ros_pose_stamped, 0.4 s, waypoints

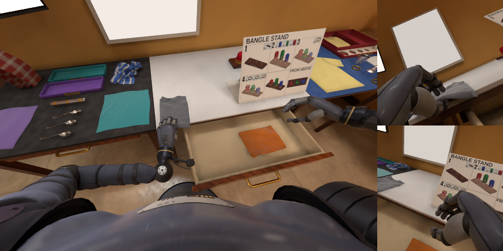R 398 -416 901, 17 55 -82, 91 23 34, 25, tips 15 27 125, 21 67 126, 4 67 126, -12 67 122, -28 69 109. L 441 42 801, 82 -19 -55, -57 -9 -82, 14, tips 16 -32 124, 21 -62 125, 4 -61 125, -13 -57 122, -28 -62 109. Base. Head -3 58. Camera 119 -4 1302, 53 -3 -85, -5 -100 0
right_pose: {position: {x: 0.3977, y: -0.4160, z: 0.9015}, orientation: {x: -0.550, y: -0.780, z: -0.284, w: 0.094}}
right_gripper: {position: 0.0251}
right_thumb: {thumb_x: 0.0152, thumb_y: 0.0266, thumb_z: 0.1247}
right_index: {index_x: 0.0207, index_y: 0.0665, index_z: 0.1256}
right_middle: {middle_x: 0.0038, middle_y: 0.0670, middle_z: 0.1256}
right_ring: {ring_x: -0.0124, ring_y: 0.0673, ring_z: 0.1219}
right_little: {little_x: -0.0279, little_y: 0.0694, little_z: 0.1092}
left_pose: {position: {x: 0.4414, y: 0.0416, z: 0.8012}, orientation: {x: -0.619, y: 0.624, z: -0.404, w: 0.253}}
left_gripper: {position: 0.0145}
left_thumb: {thumb_x: 0.0155, thumb_y: -0.0321, thumb_z: 0.1243}
left_index: {index_x: 0.0209, index_y: -0.0618, index_z: 0.1251}
left_middle: {middle_x: 0.0038, middle_y: -0.0613, middle_z: 0.1249}
left_ring: {ring_x: -0.0128, ring_y: -0.0571, ring_z: 0.1216}
left_little: {little_x: -0.0280, little_y: -0.0615, little_z: 0.1093}
base: {forward: 0.0000, left: 0.0000, turn_left: 0.000}
head: {pan: -0.054, tilt: 1.012}

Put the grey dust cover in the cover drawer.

right_thumb: {thumb_x: 0.0150, thumb_y: 0.0260, thumb_z: 0.1239}
right_index: {index_x: 0.0207, index_y: 0.0670, index_z: 0.1255}
right_middle: {middle_x: 0.0041, middle_y: 0.0666, middle_z: 0.1248}
right_little: {little_x: -0.0278, little_y: 0.0694, little_z: 0.1091}
left_pose: {position: {x: 0.4396, y: 0.0415, z: 0.8009}, orientation: {x: -0.616, y: 0.627, z: -0.403, w: 0.255}}
left_gripper: {position: 0.0025}
left_thumb: {thumb_x: 0.0150, thumb_y: -0.0386, thumb_z: 0.1243}
left_index: {index_x: 0.0209, index_y: -0.0553, index_z: 0.1251}
left_middle: {middle_x: 0.0038, middle_y: -0.0548, middle_z: 0.1250}
left_ring: {ring_x: -0.0128, ring_y: -0.0480, ring_z: 0.1217}
left_little: {little_x: -0.0275, little_y: -0.0522, little_z: 0.1093}
base: {forward: -0.0009, left: 0.0000, turn_left: 0.000}
head: {pan: -0.048, tilt: 1.011}
